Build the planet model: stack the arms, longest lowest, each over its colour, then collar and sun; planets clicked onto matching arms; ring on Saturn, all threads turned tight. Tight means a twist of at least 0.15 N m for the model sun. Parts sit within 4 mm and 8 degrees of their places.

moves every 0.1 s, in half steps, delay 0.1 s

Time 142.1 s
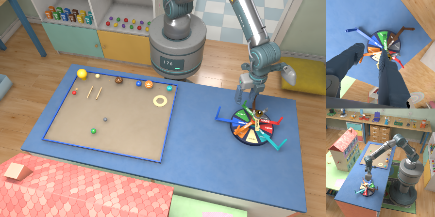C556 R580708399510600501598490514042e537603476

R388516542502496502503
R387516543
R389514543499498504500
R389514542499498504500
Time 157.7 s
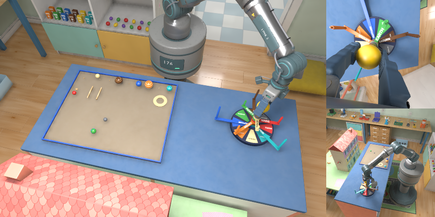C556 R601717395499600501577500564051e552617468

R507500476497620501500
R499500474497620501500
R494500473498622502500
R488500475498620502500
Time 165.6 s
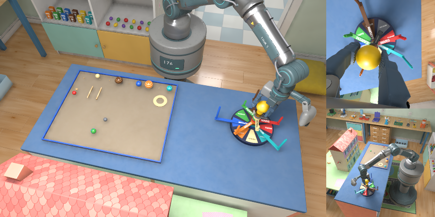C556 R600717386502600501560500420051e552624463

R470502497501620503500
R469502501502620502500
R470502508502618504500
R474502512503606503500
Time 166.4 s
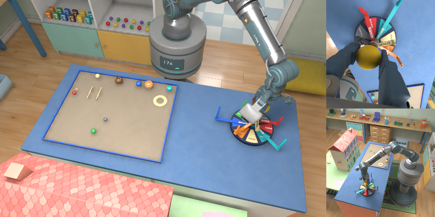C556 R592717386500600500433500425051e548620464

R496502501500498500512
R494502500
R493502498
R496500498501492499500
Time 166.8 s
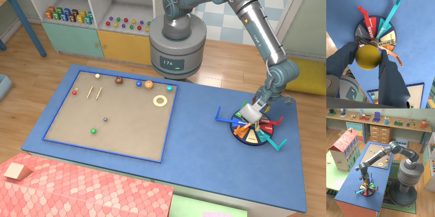C556 R591718386500600500433500425064e548620463

R505498493501456499500
R517500489499414498500
R525500490499392498500
R527500497499388498500
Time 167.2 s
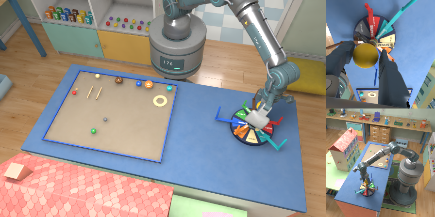C556 R593717384500600501459501409063e549622462

R527500502500388498500
R528500509500388498500
R526500515498388498500
R522498520499388497500
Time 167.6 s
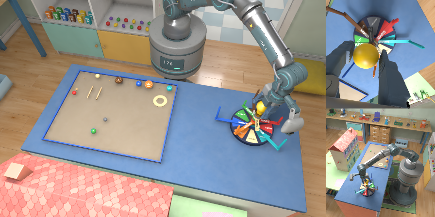C556 R598718384500600501537501407063e552625461

R518500524499388497500
R514500525500388497500
R508500530499388498500
R502500532500388500500
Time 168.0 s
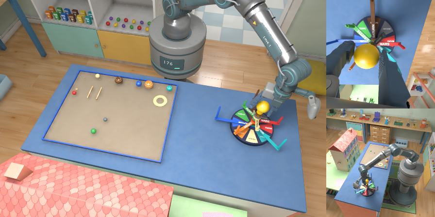C556 R603718388500600500592500462063e554624464

R496500531500388500500
R492500530502390498500
R485500530500390498500
R480500526501388498500
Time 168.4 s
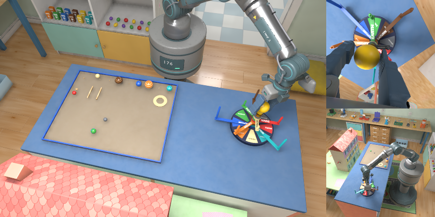C556 R603718394500600500592500540063e553619467

R475500522500388500500
R474500516500388500500
R471500511500388500500
R470500505500388500500
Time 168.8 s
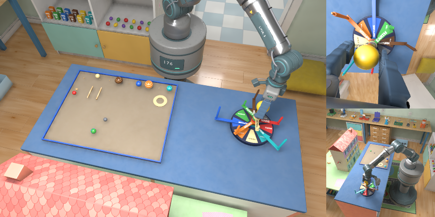C556 R598717398500600500535500594063e550614471

R467500499500388500500
R470500495500388500500
R472500489500388500500
R476500484500388500500
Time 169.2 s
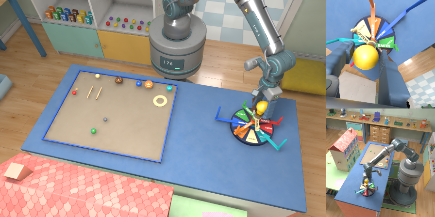C556 R592717398501600500457500590063e547612471

R481500478500388500500
R486500475500388500500
R489502474499388498500
R496502476499396498497
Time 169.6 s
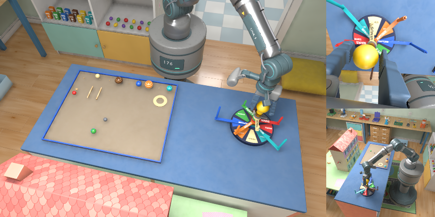C556 R589717393500600501405500532063e546614468

R502500486498434500500
R508500496498474500500
hold
R502500502500500500487
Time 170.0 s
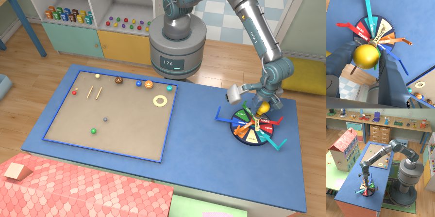C556 R589717390500600501402500482060e546616466

R500500502
hold
hold
R496500501498502500494
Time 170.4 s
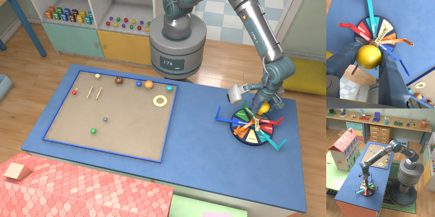C556 R590718390500600501402500482051e547617466

hold
hold
R496500511500548500500
R496500522500596500500
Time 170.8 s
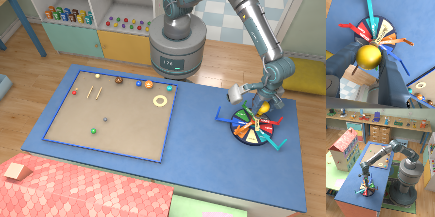C556 R590718390500600500402500483051e547616466

R500500528500622502500
R506500527502624502500
R511500524503624501500
R516500521503622501500
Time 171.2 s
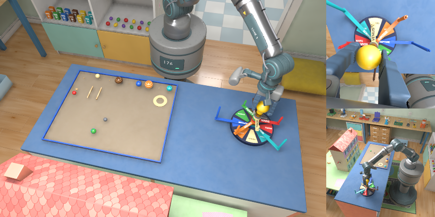C556 R591718394500600499416501555051e547613469

R519500515503622500500
R521500511503624499500
R522500504503624499500
R522500499502624500500
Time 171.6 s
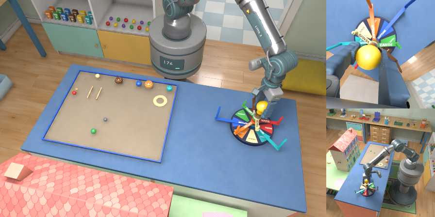C556 R595718397500600499488501599051e549613470

R521500492502622500500
R519500488501622497500
R515500482501622497500
R511500479500624497500
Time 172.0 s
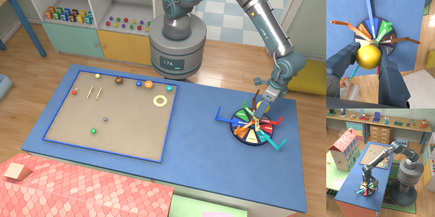C556 R601718395499600500575501566051e553618468

R504500476498624499500
R500500474498622499500
R494500475498622500500
R487500475498622500500
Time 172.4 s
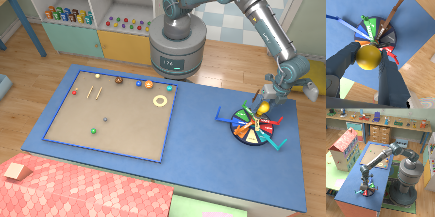C556 R602718391500600501600500495051e553621465

R482500478499622502500
R476500481499622503500
R473500486500622503500
R472500491500622503500
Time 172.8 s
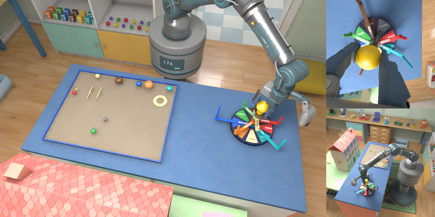C556 R600718386501600500560500420051e552624463

R469500497501622503500
R469500503502620502500
R470500508502616502500
R474502512502604502500
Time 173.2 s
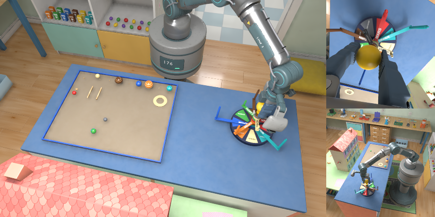C556 R595718385501600499478500402051e550622463

R483502510503566501500
R491502504503526501500
R494502502
hold
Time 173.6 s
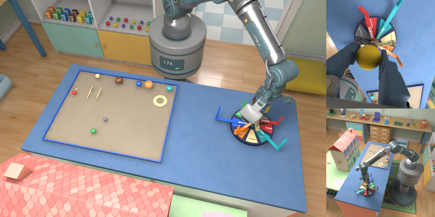C556 R592718386500600500434500425051e548620464

R496500501502500499512
hold
R494500500503500500500
R492500497
R495500497500492500500
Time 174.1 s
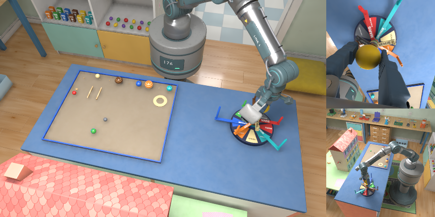C556 R591718386500600501434500425063e548621463

R505500493499456498500
R518500490500416497500
R525500490502392499500
R527500497499388498500
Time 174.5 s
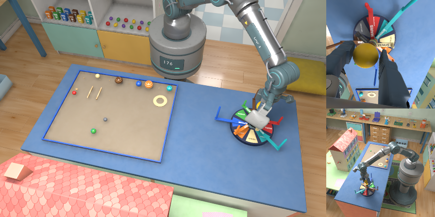C556 R592718384500600501459501409063e549622462

R527500502500388498500
R526500508500388498500
R526500513500388498500
R524500521499388497500
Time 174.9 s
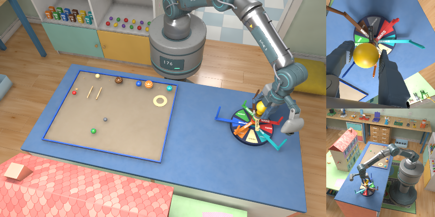C556 R598718384499600501537501407063e552626461

R518500524499388497500
R513500527500388497500
R508498531501388497500
R505500533501390497500
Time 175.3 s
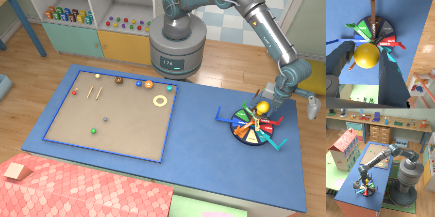C556 R603718388500600500593500462063e554624464

R496500531502390498500
R492500530500388498500
R486500528500388500500
R482498527500388500500
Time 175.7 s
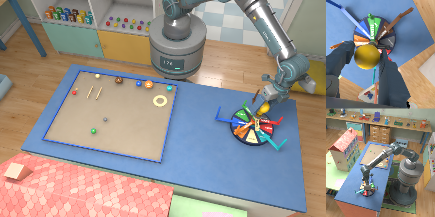C556 R603718394500600501592500540063e553619467

R475500522501390498500
R473500518501390499500
R470500509502388499500
R470500505500388500500
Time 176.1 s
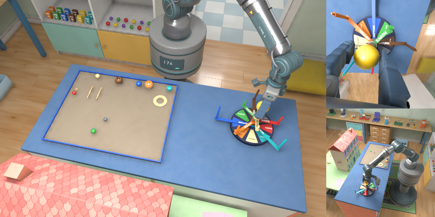C556 R598718398500600500536499593063e551615470

R467500499500388500500
R470500495500388500500
R474500490500388498500
R476500484501388498500
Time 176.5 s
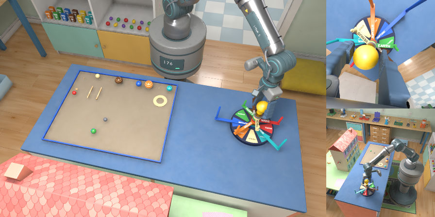C556 R592718398500600500457500590063e548612471

R480500480500388500500
R484500476500388500500
R491502473499390498500
R495502474499396498497
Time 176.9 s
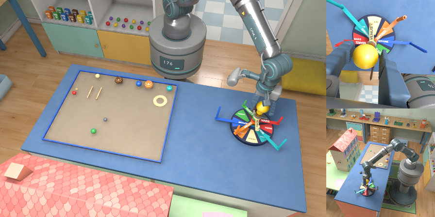C556 R589717393500600501405500532063e546614468

R502500486498432498500
R506500496498474500500
R506500503
R504500503500502500487
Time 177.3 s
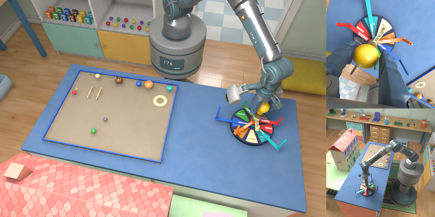C556 R589718390500600501401500483060e546616466

hold
hold
hold
R496500501500500500495
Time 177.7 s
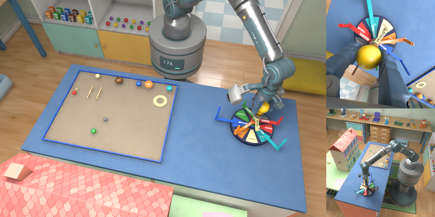C556 R590718390500600501401500483051e547617466

hold
hold
R494500513500548500500
R496500524500598502500
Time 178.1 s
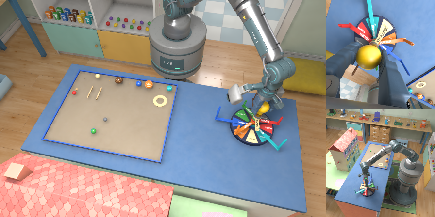C556 R590718390500600501401500485051e547617466

R500500528500622502500
R506500525500622502500
R509500524501622502500
R515500519501624502500
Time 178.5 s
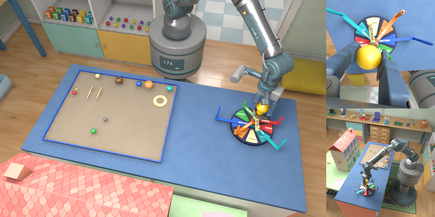C556 R591718395500600500423501564051e547614469

R519500515501624501500
R520500510502624501500
R521500505503622499500
R522500499502624498500
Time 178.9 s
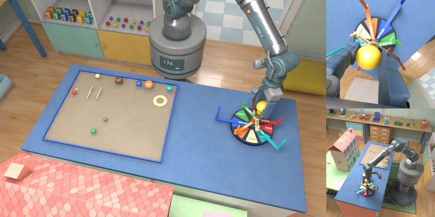C556 R596718397499600499499501600051e549614470

R521500492502624500500
R519500487502624499500
R515500482499624498500
R509500478499624499500
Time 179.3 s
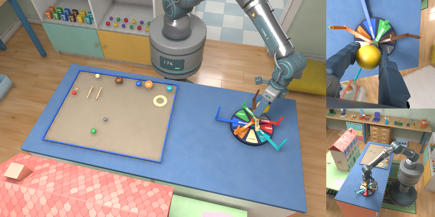C556 R601718395499600501576500565051e552617468

R504500476498622499500
R498500473498622499500
R492502474498624502500
R487502475498624502500
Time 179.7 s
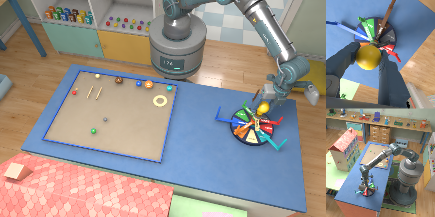C556 R602718390500600501599500484051e553622465

R481502478499622502500
R476502481499622503500
R471502485501622504500
R469502491502622504500
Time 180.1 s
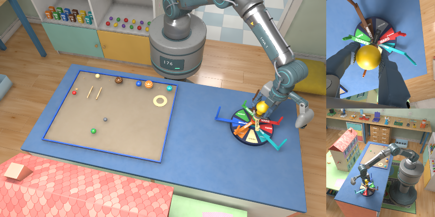C556 R599718386501600500551500414051e552624463

R466502498502622505500
R467502503503622505500
R470502508502616502500
R474502512502604502500
